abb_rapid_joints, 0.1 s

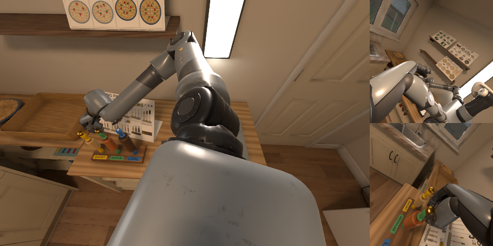R joints 52 81 -80 114 39 -38 65, 579 -267 295, -1 1 -100, 99 14 -1, 18, tips 17 30 123, 25 65 124, 6 64 124, -14 42 56. L joints 17 60 68 114 -38 102 -105, 168 294 835, -27 -93 -24, -96 28 -1, 96, tips 17 13 122, 29 -106 123, 6 -107 125, -18 -107 121. Torso joints 868. Base. Head -71 54. Camera 73 -70 834, 19 -56 -81, -95 -32 0
T_ROB_R: MoveAbsJ [52.1,80.6,-80.0,114.0,38.6,-38.0,65.4], vmax, fine, tool0;
T_ROB_R: g_MoveTo 18.3;
T_ROB_R: Set_thumb [16.6,30.1,123.2];
T_ROB_R: Set_index [25.2,65.3,124.4];
T_ROB_R: Set_middle [5.6,64.4,123.8];
T_ROB_R: Set_ring [-13.5,42.4,56.5];
T_ROB_L: MoveAbsJ [16.6,60.0,67.8,113.8,-38.4,102.0,-104.6], vmax, fine, tool0;
T_ROB_L: g_MoveTo 96.0;
T_ROB_L: Set_thumb [16.9,12.7,121.9];
T_ROB_L: Set_index [29.1,-106.0,123.5];
T_ROB_L: Set_middle [5.6,-106.9,124.6];
T_ROB_L: Set_ring [-18.0,-107.0,121.0];
Set_torso [868.3];
Set_base [0.0,0.0,0.0];
Set_head [-71.4,53.9];

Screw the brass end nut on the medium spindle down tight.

T_ROB_R: MoveAbsJ [50.6,75.0,-76.7,115.1,32.5,-59.5,90.2], vmax, fine, tool0;
T_ROB_R: g_MoveTo 3.4;
T_ROB_R: Set_thumb [19.8,51.2,116.1];
T_ROB_R: Set_index [24.2,53.3,120.5];
T_ROB_R: Set_middle [5.6,56.4,120.6];
T_ROB_R: Set_ring [-13.4,42.1,56.7];
T_ROB_L: MoveAbsJ [16.7,60.5,67.6,113.4,-38.4,101.9,-104.6], vmax, fine, tool0;
T_ROB_L: Set_thumb [16.8,12.6,122.0];
Set_torso [865.9];
Set_head [-71.3,53.9];
